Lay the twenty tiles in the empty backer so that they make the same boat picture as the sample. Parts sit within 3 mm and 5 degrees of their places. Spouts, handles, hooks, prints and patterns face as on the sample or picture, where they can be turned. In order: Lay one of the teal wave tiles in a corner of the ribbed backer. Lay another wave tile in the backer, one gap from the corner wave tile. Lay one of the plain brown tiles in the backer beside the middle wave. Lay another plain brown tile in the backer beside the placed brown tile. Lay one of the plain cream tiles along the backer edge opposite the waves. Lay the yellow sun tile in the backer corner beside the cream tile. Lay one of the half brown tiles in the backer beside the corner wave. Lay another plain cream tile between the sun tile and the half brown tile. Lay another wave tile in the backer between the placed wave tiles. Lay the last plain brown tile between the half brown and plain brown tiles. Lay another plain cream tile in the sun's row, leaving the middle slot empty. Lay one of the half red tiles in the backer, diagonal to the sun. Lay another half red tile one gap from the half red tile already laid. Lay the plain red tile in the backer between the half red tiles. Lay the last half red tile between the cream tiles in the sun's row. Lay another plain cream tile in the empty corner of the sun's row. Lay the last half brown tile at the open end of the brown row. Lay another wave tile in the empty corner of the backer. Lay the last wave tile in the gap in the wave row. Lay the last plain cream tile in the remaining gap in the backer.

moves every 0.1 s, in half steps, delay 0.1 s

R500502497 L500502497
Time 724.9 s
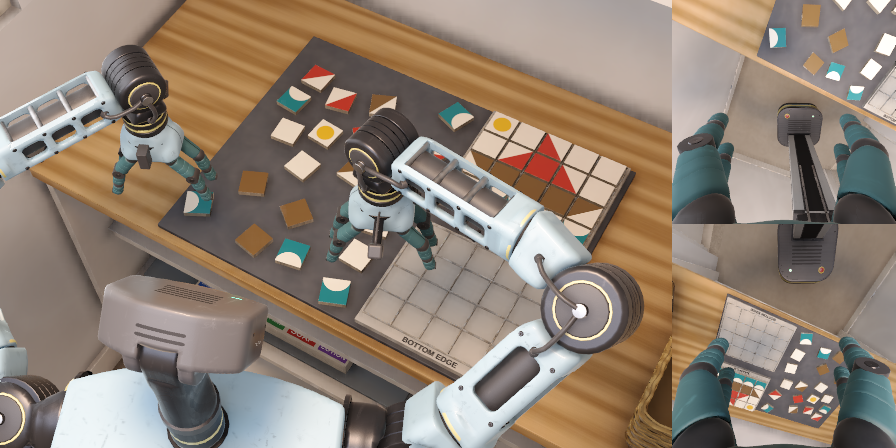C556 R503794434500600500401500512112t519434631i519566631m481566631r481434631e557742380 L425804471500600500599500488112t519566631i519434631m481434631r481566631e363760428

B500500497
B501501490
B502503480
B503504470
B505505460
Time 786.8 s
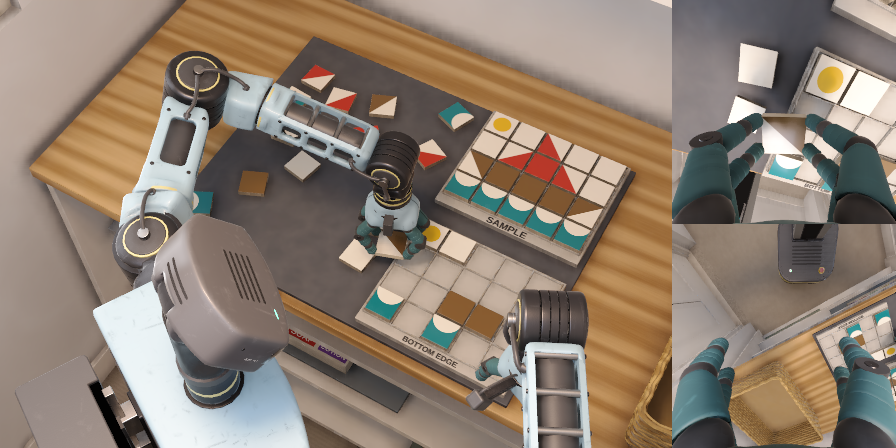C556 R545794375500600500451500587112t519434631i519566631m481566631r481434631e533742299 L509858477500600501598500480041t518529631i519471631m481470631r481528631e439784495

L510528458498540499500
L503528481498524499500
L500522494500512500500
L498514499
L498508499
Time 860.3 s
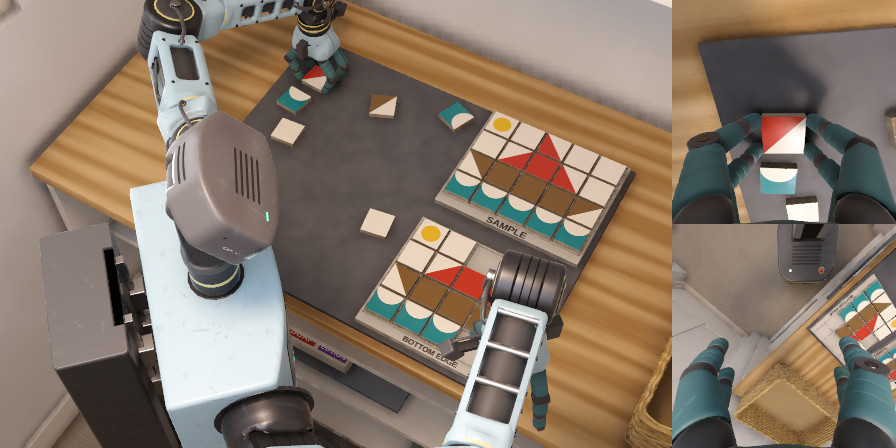C556 R541794386500600500476500597112t519434631i519566631m481566631r481434631e509742316 L477871581500600500581500441043t518529631i519470631m481470631r481530631e424790533

L498502499
L498500499
L498494499
L500484497
L506468490500492500500
L514454475500484500500
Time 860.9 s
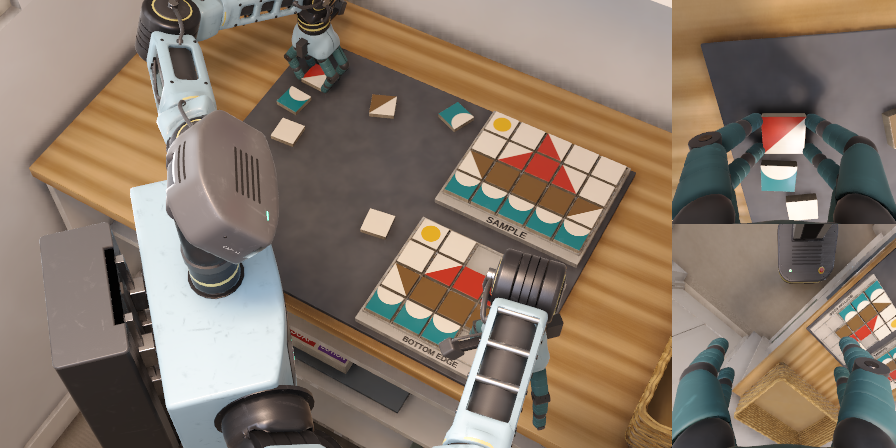C556 R541794386500600500476500597112t519434631i519566631m481566631r481434631e509742316 L477870581500600500581500441041t518528631i519471631m481471631r481529631e423790533

L533450450500470500500
L551454423500458500500
L571462397500450500500
L580470381500448500500e513502503
L586478371498448499500
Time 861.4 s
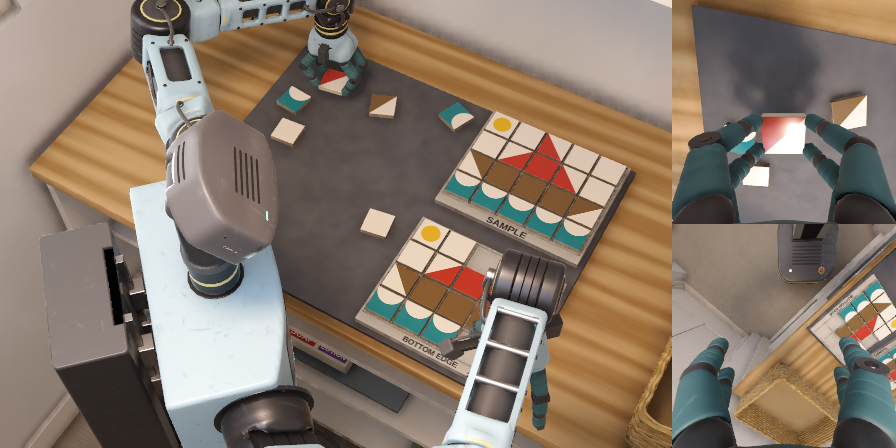C556 R541794386500600500476500597112t519434631i519566631m481566631r481434631e509742316 L487860567500600501594500465041t518528631i519471631m481471631r481529631e420790532

L589484368498446499500
L590488366497446500500
L592490365497446500500
L592494365498446499500
L592496365498446499500
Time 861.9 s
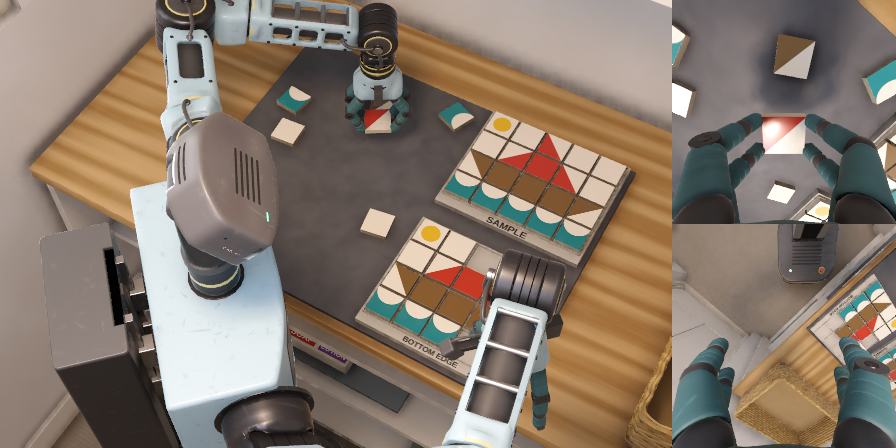C556 R541794386500600500476500597112t519434631i519566631m481566631r481434631e509743316 L507857539500600501600500504041t518528631i519471631m481471631r481529631e430789535

L592500365498446499500e608484504
Re500494500 L590502364498446499500e619482495
L590504364498446499500e625480484
L590504366498446499500
L590506366498448499500
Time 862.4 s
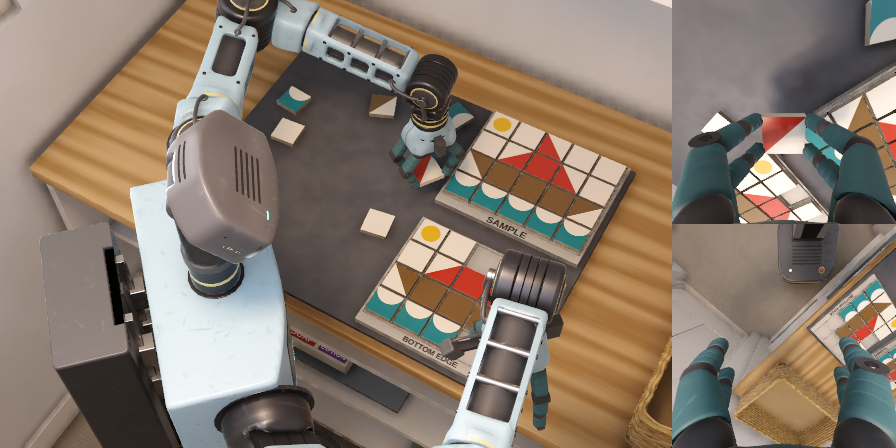C556 R541794386500600500476500597112t519434631i519566631m481566631r481434631e509742316 L527857510500600501590500543041t518528631i519471631m481471631r481529631e454786535

L589508368498446499500
L582512375498446499500
L573514389498448499500
L561518409498452499500
L545520430497458497500
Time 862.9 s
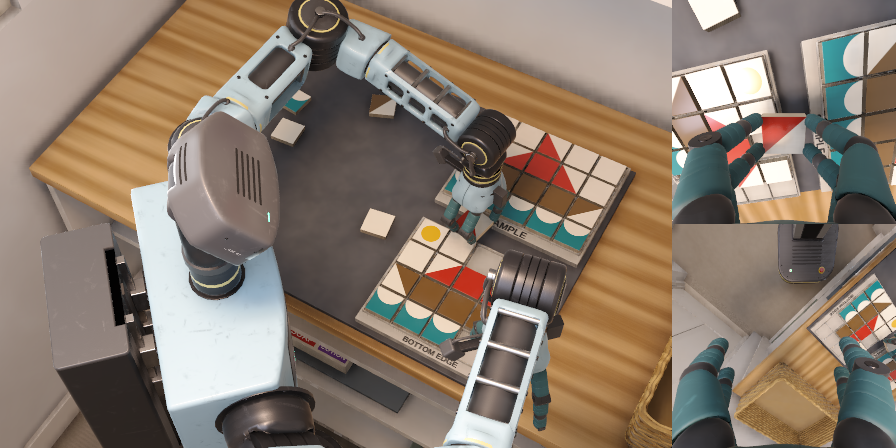C556 R541794385500600500476500597112t519434631i519566631m481566631r481434631e509742316 L545859485499600501567500574041t518528631i519471631m481471631r481529631e480785525

L527526457500470497500
L513528479500482497500e520504486
L502524494
L500516500
hold
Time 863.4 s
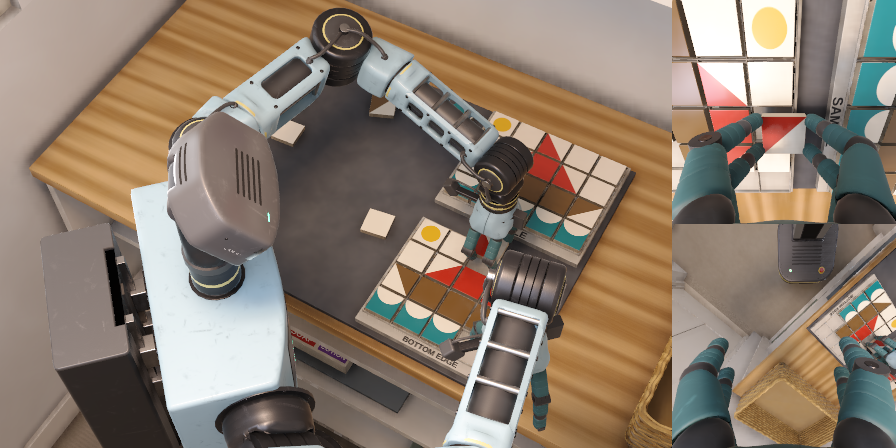C556 R541794385500600500476500597112t519434631i519566631m481566631r481434631e508742316 L550863477500600501553500585041t518528631i519471631m481471631r481529631e489787519

hold
hold
L497502500
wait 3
L497508497
L497516497
L497518497
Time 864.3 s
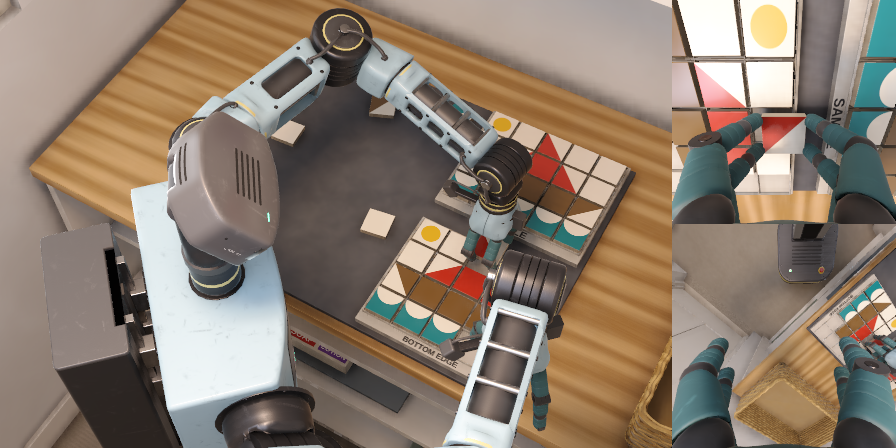C556 R541794385500600500476500597112t519434631i519566631m481566631r481434631e508742316 L549865477500600500553500585041t518528631i519471631m481471631r481529631e489787519

L498514499
L498510499
Lt500490498i500516496m500515497r500485497
L497504500t500497499i500505499m500505499r500495499
Lt500501500i500499500m500499500r500501500
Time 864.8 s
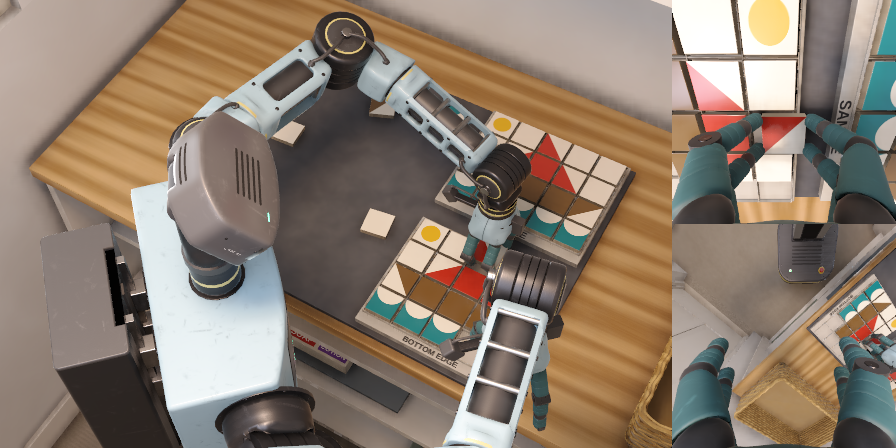C556 R541794386500600500476500597112t519434631i519566631m481566631r481434631e508742316 L549867477500600500553500585041t518528631i519471631m481471631r481529631e489789518

Lt500503500i500497500m500497500r500503500
L498502499
hold
L498502499499500502500t500501500m500499500r500501500
L499500502495500503500t500501500r500501500
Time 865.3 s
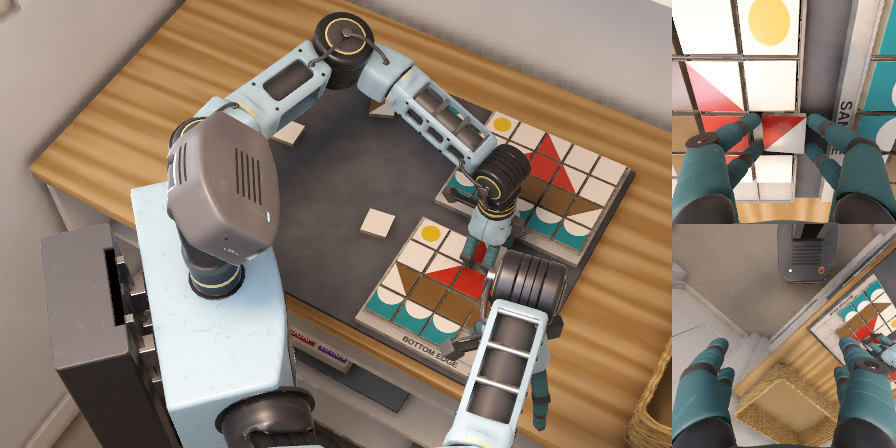C556 R541794385500600500476500597112t519434631i519566631m481566631r481434631e508742316 L549867477500600500553500585047t518531631i519468631m481468631r481532631e489789518

L500498503489500506500
L499496502484500510500m500499500r500501500
L497496497480500511500
L494498492485500508500
L492500488490500505500
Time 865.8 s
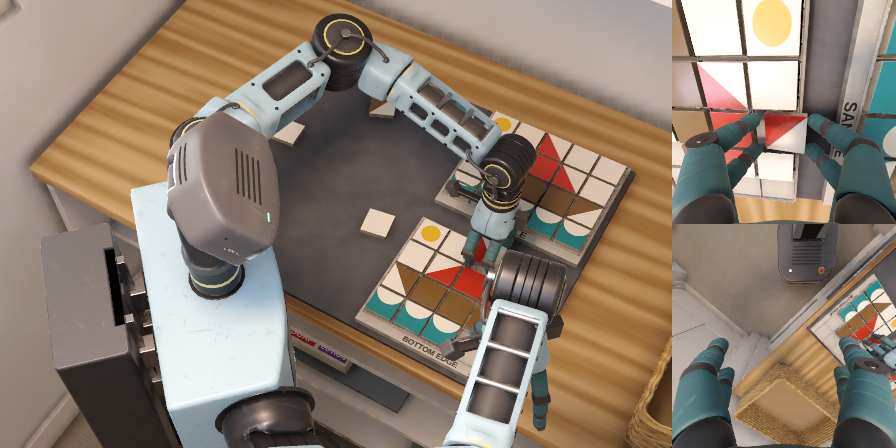C556 R541794386500600500476500597112t519434631i519566631m481566631r481434631e508742316 L549867477494599490552511584048t518532631i519468631m481467631r481533631e489790518

L491502486
L492500488
L494500492
L495498496t500503500i500497500m500498500r500502500
L497494497504500498500
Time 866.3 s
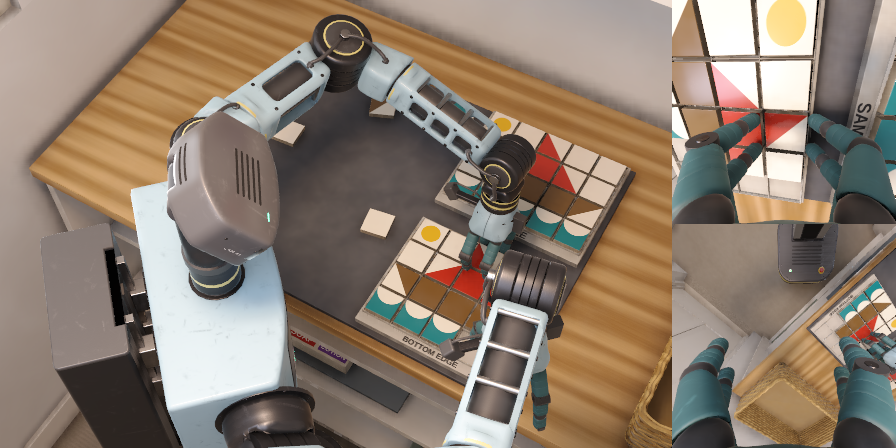C556 R541794385500600500476500597112t519434631i519566631m481566631r481434631e508742316 L548867475493599488552514584049t518532631i519468631m481467631r481533631e489791519

L494486500507500495500m500498500
L485476508510500495500
L469470523511498494500
L445472545511498494500
L422480565511498494500
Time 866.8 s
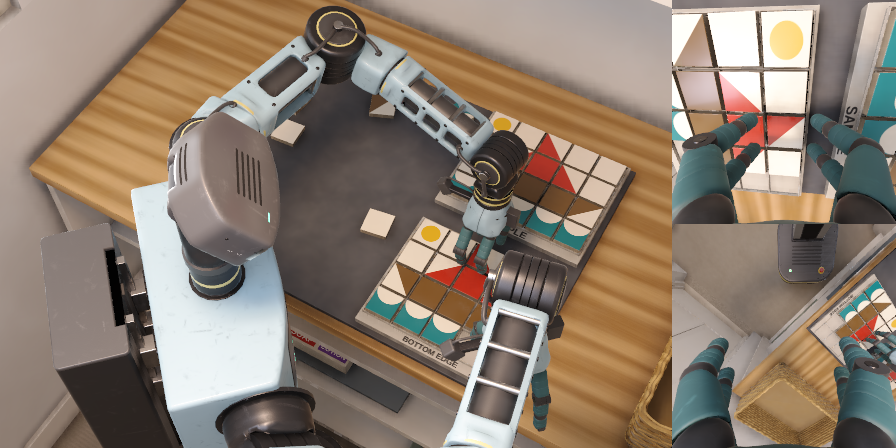C556 R541794385500600500476500597112t519434631i519566631m481566631r481434631e509742316 L546863476496600493552509585054t518535631i519465631m481465631r481534631e487788521

L402486585510498495500
L390490595510498495500
L382492601
L378496603503498500500
L378498603502498501500
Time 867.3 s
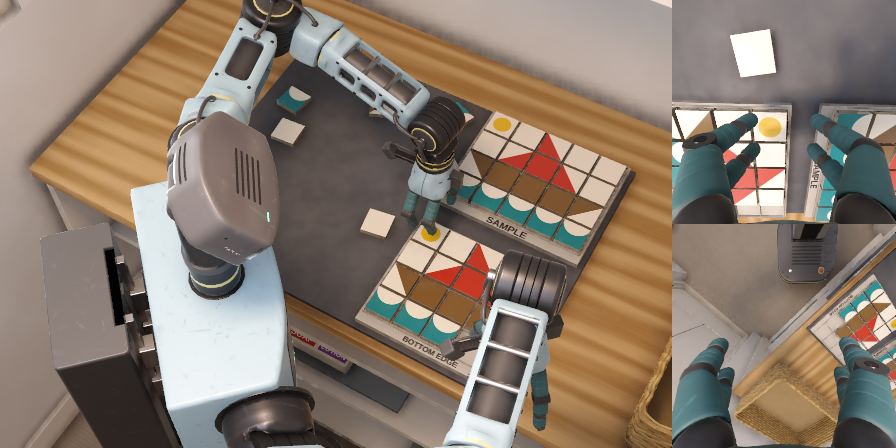C556 R541794386500600500476500597112t519434631i519566631m481566631r481434631e509742316 L524859496501600500551500586054t518535631i519465631m481465631r481534631e463786533

L378500603502496501500
L379502605
L379502605e345520471
L378504603500498503500e351522458
L378506603e363520447
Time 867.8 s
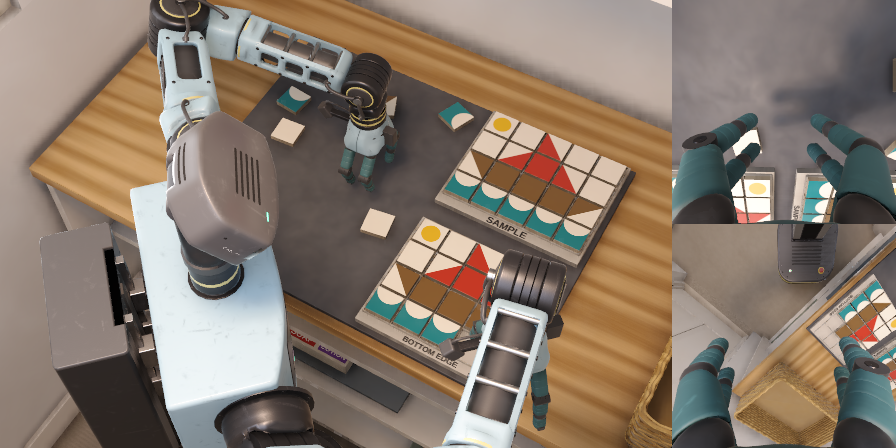C556 R541794386500600500476500597112t519434631i519566631m481566631r481434631e509742316 L498859518501600500549499587054t518535631i519465631m481465631r481534631e427789534

L378508603500496503500e380518440
L379510605e395512438
L386512597e415506442
L398516586503498503500e439504452
L417518571
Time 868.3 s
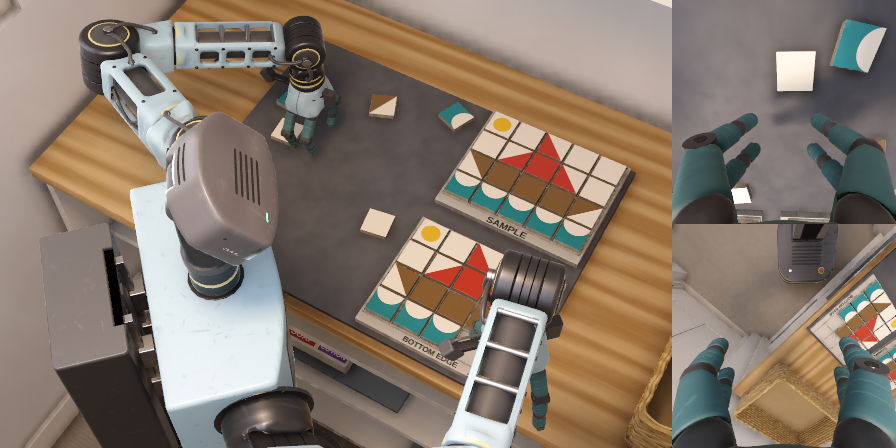C556 R540794386500600500476500597112t519434631i519566631m481566631r481434631e509743316 L473860540501600499548500588054t518535631i519465631m481465631r481534631e402793522

L437522554502498501500
L460526534
L480528517
L493524505
L497516500
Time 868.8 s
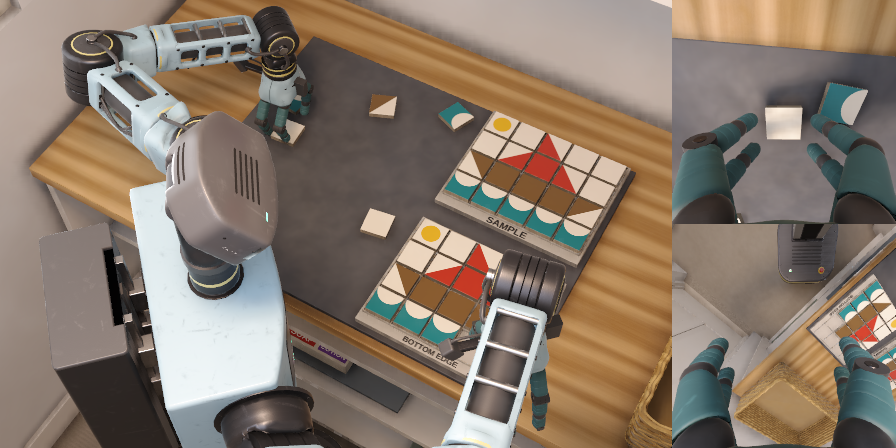C556 R540794386500600500476500597112t519434631i519566631m481566631r481434631e509742316 L463864549501600500547500588054t518535631i519465631m481465631r481534631e396793517

L498508499
hold
hold
L501516498500498500500
L501528498
L501530498
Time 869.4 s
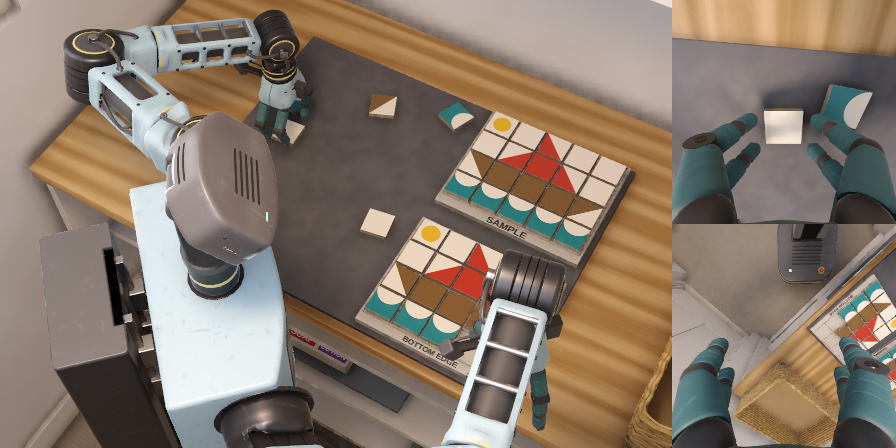C556 R540794386500600500476500597112t519434631i519566631m481566631r481434631e509742316 L463866549500600500547500588054t518535631i519465631m481465631r481534631e396793517

L500524500
L498516499
L498510499t500495500i500505500m500505500r500495500
hold
Lt500495500i500505500m500505500
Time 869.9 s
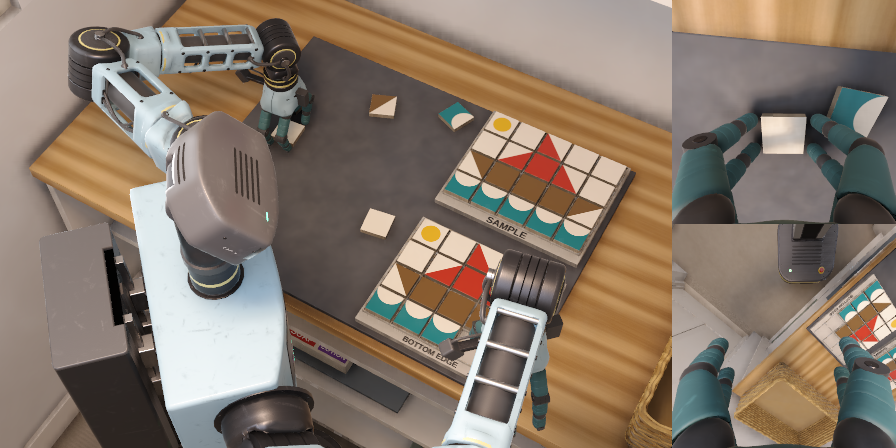C556 R540794386500600500476500597112t519434631i519566631m481566631r481434631e509742316 L463872549500600500546500589053t518534631i519466631m481466631r481534631e397793519

L500504500t500495500i500505500m500505500r500495500
L500504500i500505500m500505500r500495500
Lt500501500m500500501r500499500
Lt500497500i500507499m500508499r500493499
Lt500491498i500515497m500515496r500486497
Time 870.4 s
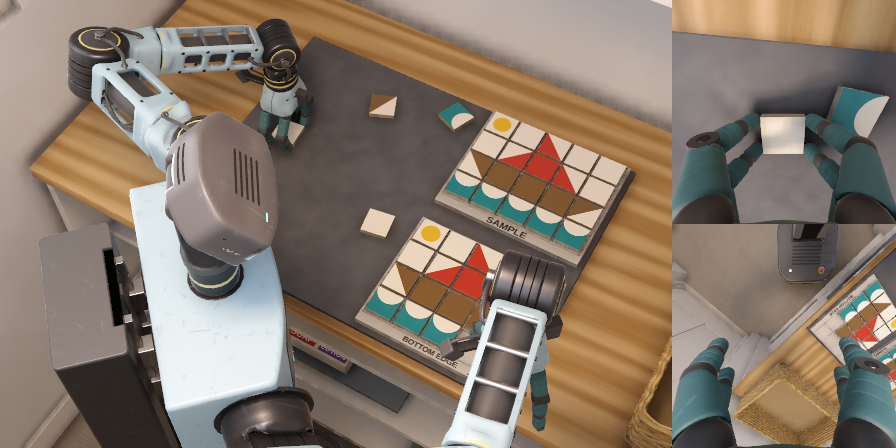C556 R540794385500600500476500597112t519434631i519566631m481566631r481434631e509742316 L463871549500600500546500589045t518529631i519468631m481469631r481530631e397793519

Lt500486497i500520495m500522494r500479495
Li500520495
L498502499m500520495e495504496
L498494499e494504495
L501486498e494504495
L509470492e497502497
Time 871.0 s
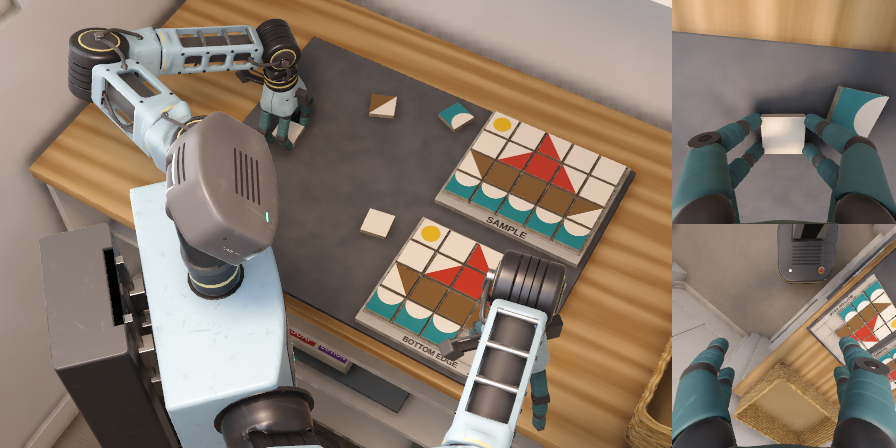C556 R541794386500600500476500597112t519434631i519566631m481566631r481434631e509742316 L463871549500600500546500589042t518528631i519470631m481471631r481528631e397793518

L521456482
L546452460
L571456440500502500500
L594466420e555496543
L609472409500502500500e576500553
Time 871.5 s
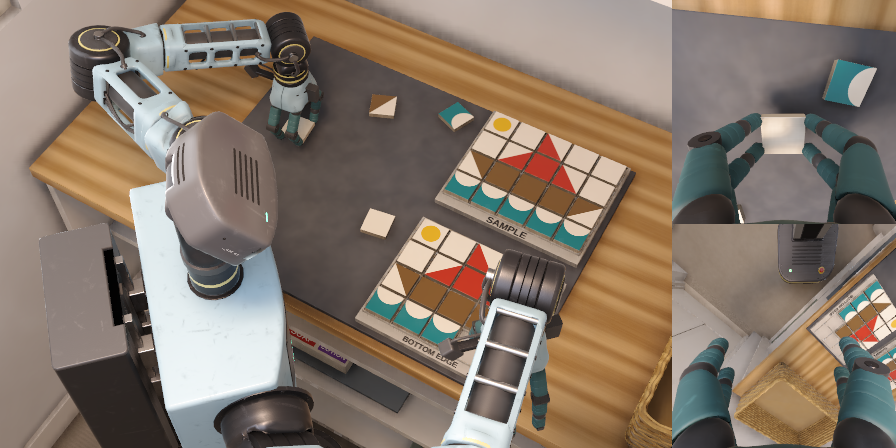C556 R540794386500600500476500597112t519434631i519566631m481566631r481434631e509742316 L470863543500600500546500589042t518528631i519470631m481471631r481528631e399793520

L617478403500502500500
L619484400
L621488398498504499500
L621490398
L621492398
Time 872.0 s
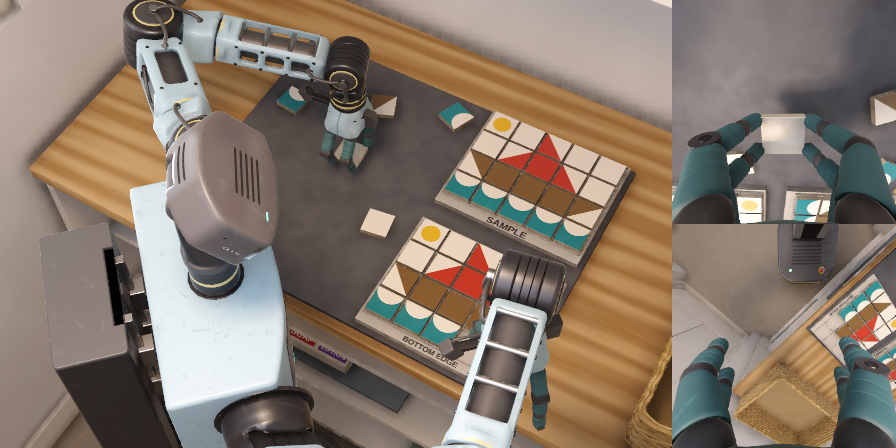C556 R541794386500600500476500597112t519434631i519566631m481566631r481434631e509742316 L495858523499600501548500588042t518528631i519470631m481471631r481528631e420790532

L621494395498502499500
L622498397
L622500397498502499500e664478479
L622500397e660476462
L622500397500502497500e651482449
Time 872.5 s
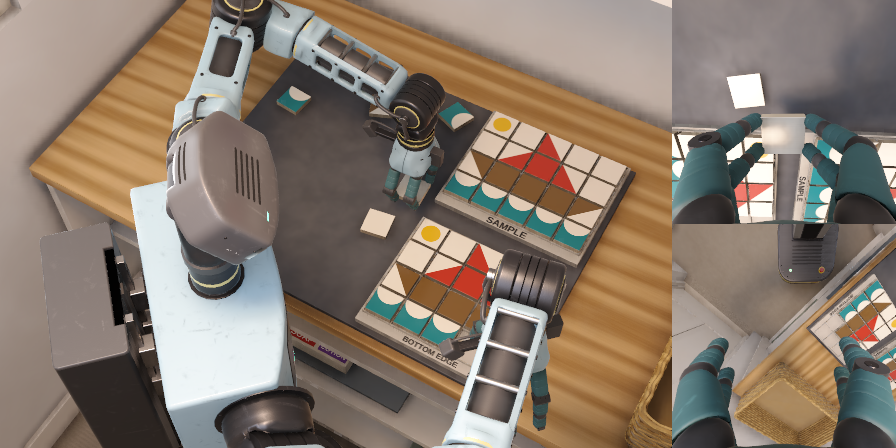C556 R541794386500600500476500597112t519434631i519566631m481566631r481434631e509742316 L518857504499600501549500587041t518528631i519470631m481471631r481528631e455786535

L622502397
L622504397498502496500
L622508397498502496500
L621510398500504497500
L613512405
